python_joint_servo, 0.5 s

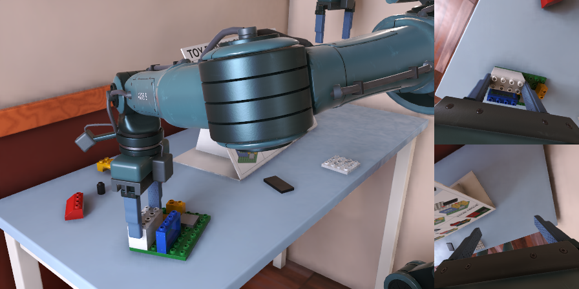R joints 100 38 -82 76 -85 105 -141, 539 -238 245, -1 1 -100, 0 -100 -1, 110. L joints 96 93 -109 106 86 -77 47, 343 491 44, 0 0 -100, 55 -83 0, 62. Torso joints 292. Base. Camera -192 785 414, 71 -59 -37, -64 -77 0
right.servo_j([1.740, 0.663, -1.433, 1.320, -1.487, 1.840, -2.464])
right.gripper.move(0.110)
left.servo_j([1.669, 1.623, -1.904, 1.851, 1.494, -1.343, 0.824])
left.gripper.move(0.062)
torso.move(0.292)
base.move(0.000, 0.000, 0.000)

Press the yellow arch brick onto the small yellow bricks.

right.servo_j([1.740, 0.664, -1.433, 1.321, -1.487, 1.839, -2.463])
left.servo_j([1.678, 1.629, -1.884, 1.858, 1.500, -1.370, 0.823])
left.gripper.move(0.077)
base.move(0.000, 0.000, 0.001)
